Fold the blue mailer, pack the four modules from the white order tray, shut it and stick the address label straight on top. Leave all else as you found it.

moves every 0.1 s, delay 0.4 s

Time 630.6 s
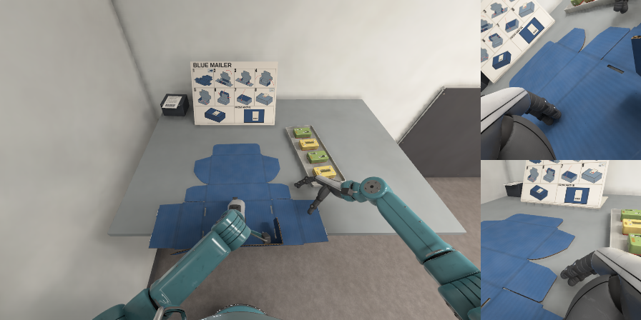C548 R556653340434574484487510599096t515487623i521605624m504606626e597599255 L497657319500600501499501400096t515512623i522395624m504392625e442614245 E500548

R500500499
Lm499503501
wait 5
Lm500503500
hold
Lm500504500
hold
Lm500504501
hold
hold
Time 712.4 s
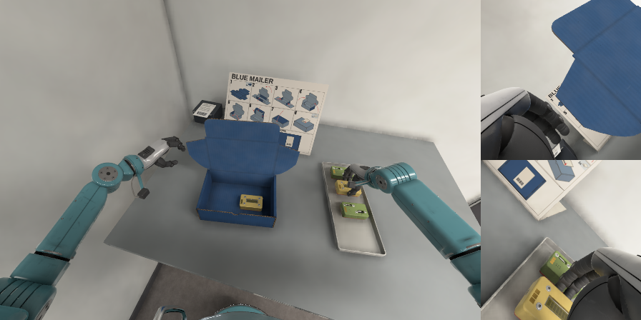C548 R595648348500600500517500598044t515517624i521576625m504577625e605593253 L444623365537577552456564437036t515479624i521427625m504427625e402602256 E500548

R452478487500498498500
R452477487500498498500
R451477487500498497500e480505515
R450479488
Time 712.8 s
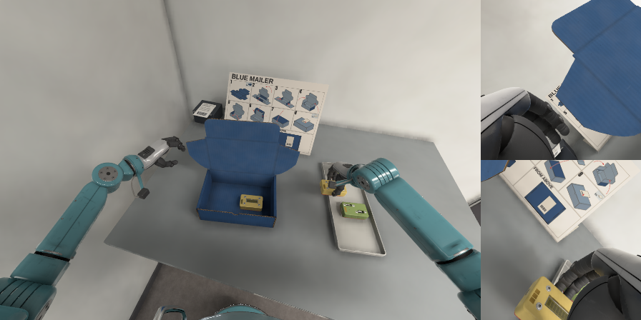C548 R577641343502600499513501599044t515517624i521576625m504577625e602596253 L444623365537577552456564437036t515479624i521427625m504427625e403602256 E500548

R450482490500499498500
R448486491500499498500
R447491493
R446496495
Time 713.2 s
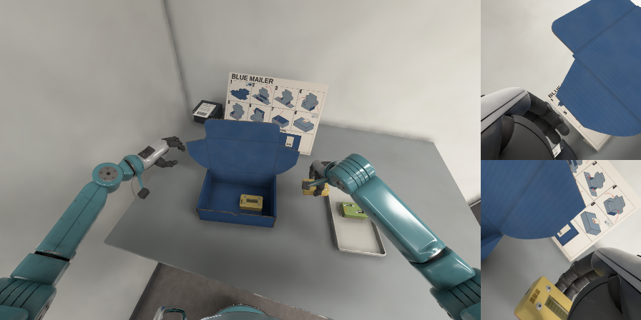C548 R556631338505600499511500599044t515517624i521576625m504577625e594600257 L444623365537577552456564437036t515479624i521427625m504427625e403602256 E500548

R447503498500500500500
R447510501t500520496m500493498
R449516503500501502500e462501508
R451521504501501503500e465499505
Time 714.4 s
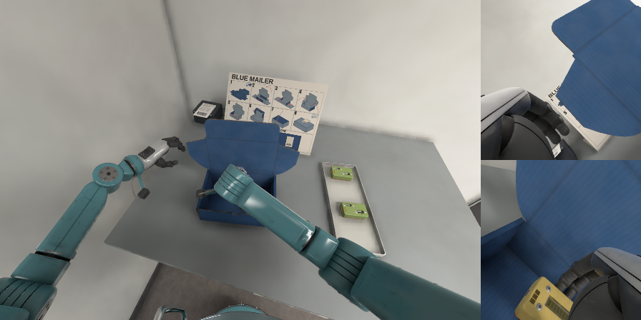C548 R493641338503600499512500599044t514517624i521576625m504577625e549602271 L444624365537577552456564437036t515479624i521427625m504427625e403602256 E500548

hold
hold
hold
Rt501510499i500493499m500496499
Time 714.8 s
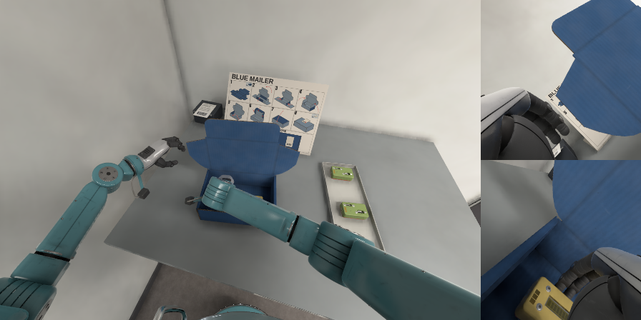C548 R485654340501600500513500599044t514517624i521576625m504577625e544597277 L444624365537577552456564437036t515479624i521427625m504427625e403602256 E500548

Rt499500500i500499500m500499500e502498503
Rt500499500i500501500m500501500
Rt500499500i500502500m500502500
Rt500499500i500503500m500503500
Rt500498500i500503500m500503500
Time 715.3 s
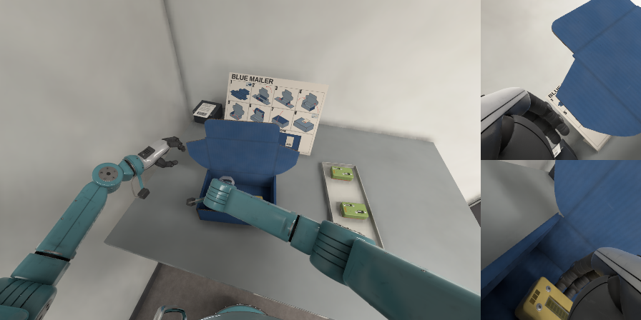C548 R485655340500600500513500599046t514515625i521576625m504577625e545596278 L444624365537577552456564437036t515479624i521427625m504427625e403602256 E500548

Rt501493500i500508500m500508500
Rt501491500i500509500m500508500
Rt501493500
Rt500497500m500503500
hold
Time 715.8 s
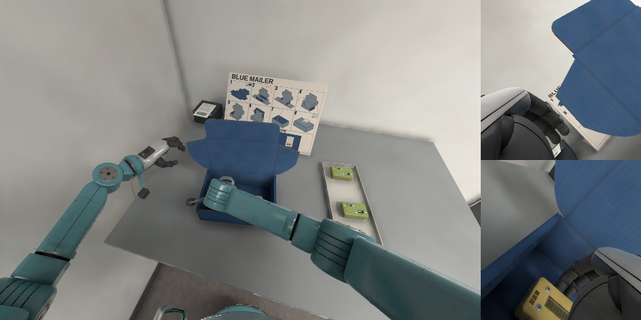C548 R485654340500600500513500599052t514513625i521580625m504581625e545596278 L444624365537577552456564437036t515479624i521427625m504427625e403602256 E500548

hold
hold
Re502497504
R500487501e507491511
R500466501e513483520
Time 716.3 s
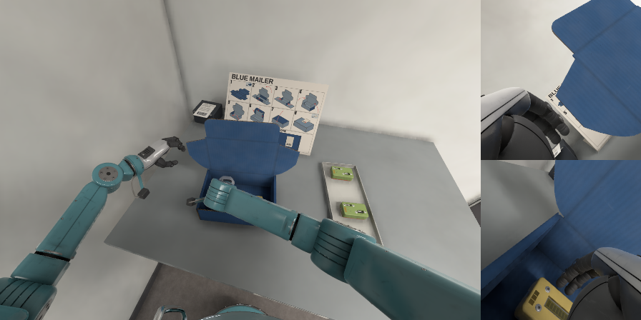C548 R485654340500600500513500599068t515505625i521588625m504588625e545596278 L444624365537577552456564437036t515479624i521427625m504427625e403602256 E500548

R511459499e524485518
R532470496e539494509
R548481495e550501501
R553486495e553500496
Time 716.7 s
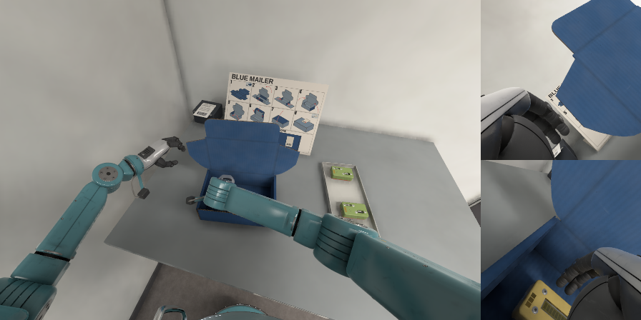C548 R485651340500600500513500599068t515505625i521588625m504588625e546595280 L444624365537577552456564437036t515479624i521427625m504427625e403602256 E500548

R554487495e552498493
R554488495500499499500e551495490
R554490495e550493488
R554491496e549490485
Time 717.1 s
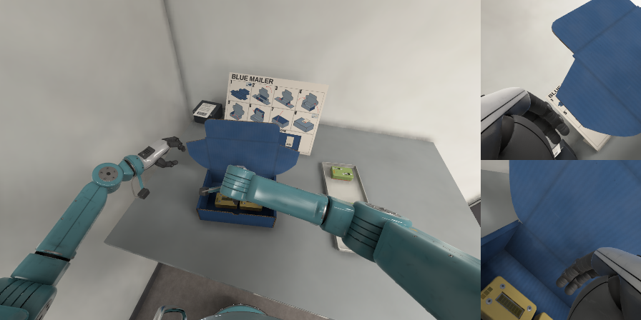C548 R502638338500600500513500599068t515505625i521588625m504588625e566591284 L444623365537577552456564437036t515479624i521427625m504427625e403602256 E500548

R554493495499500500500e547488482
R554494495e546486480
R554496495e544484478
R554497495e542481476
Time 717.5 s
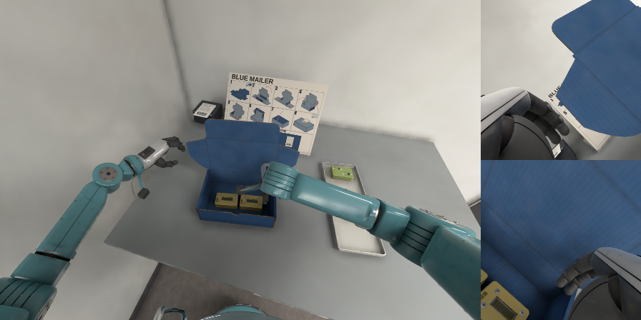C548 R524633336500600501512499599068t515505625i521588625m504588625e587588279 L444624365537577552456564437036t515479624i521427625m504427625e403602256 E500548

R554498495e540478474
R554500495
R554501495500499500500
R554503495
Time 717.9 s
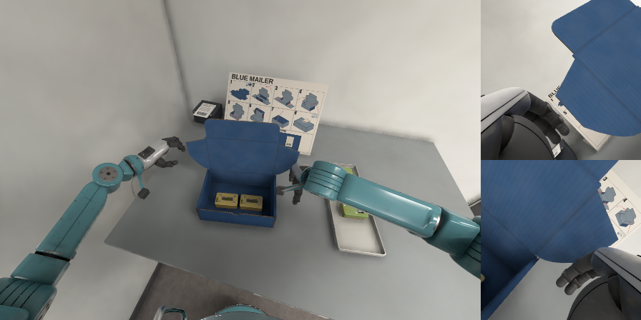C548 R544631334500600500512500599068t515505625i521588625m504588625e602584272 L444624365537577552456564437036t515479624i521427625m504427625e403602256 E500548

R554504495
R554505495
R554507495
R553508495
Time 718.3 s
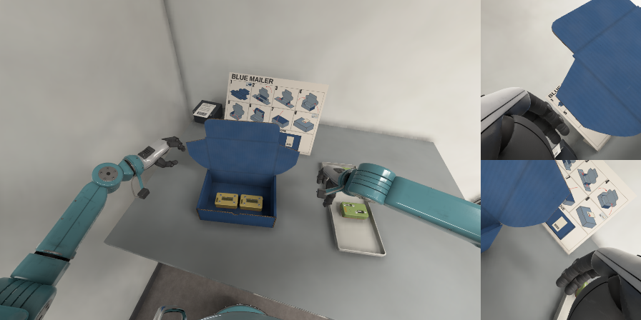C548 R567631332500600500511500599068t515505625i521588625m504588625e617574260 L444623365537577552456564437036t515479624i521427625m504427625e403602256 E500548

R542507496
R521503498
R505501500
hold
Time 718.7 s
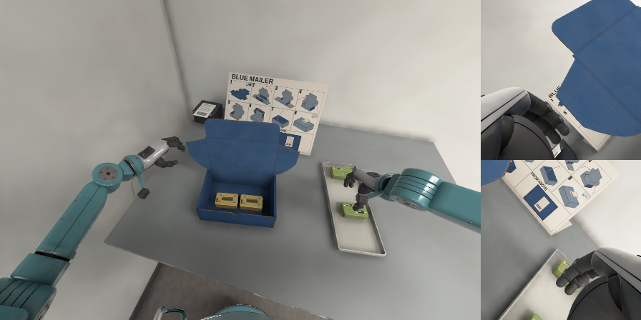C548 R592634329500600500511500599068t515505625i521588625m504588625e628562247 L444623365537577552456564437036t515479624i521427625m504427625e403602256 E500548

hold
R500513500500501500500
R499525500500502500500
R499532500500503500500
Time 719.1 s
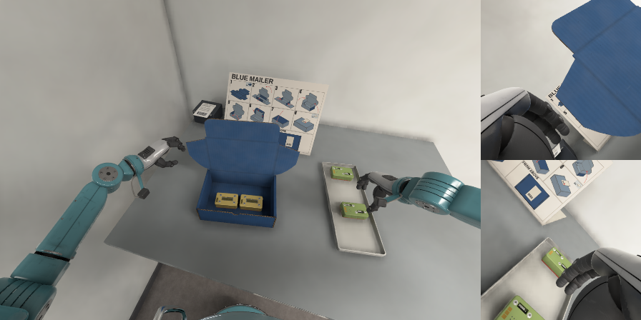C548 R598635328500600500511500599068t515505625i521588625m504588625e629559245 L444623365537577552456564437036t515479624i521427625m504427625e403602256 E500548

R499531501500503500500e492517507
R499532500e491517507
R499530500e491517505
R500520499e494512502
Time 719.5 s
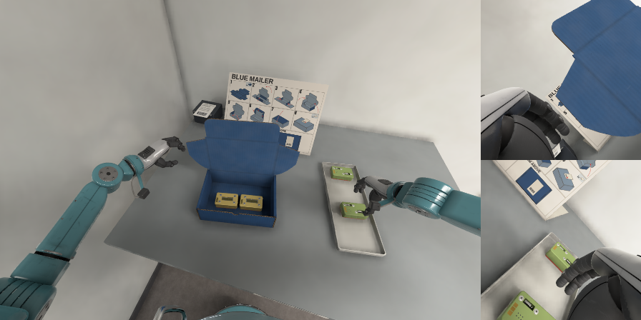C548 R597642328500600500513500599068t515505625i521588625m504588625e628562246 L444623365537577552456564437036t515479624i521427625m504427625e403602256 E500548

R500507500e498504501 L500500500
hold
hold
hold
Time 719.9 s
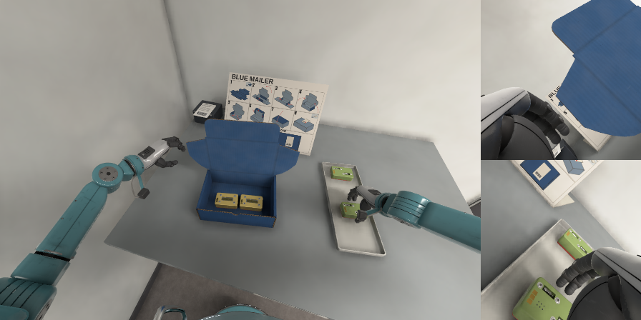C548 R597655329500600500515500599068t515505625i521588625m504588625e624571248 L444624365537577552456564437036t515479624i521427625m504427625e403602256 E500548

Rt500504500i500495500m500495500
hold
Rt500504500i500495500m500495500
Rt500504500i500495500m500495500
Ri500495500m500495500
Rt500504500i500495500m500495500
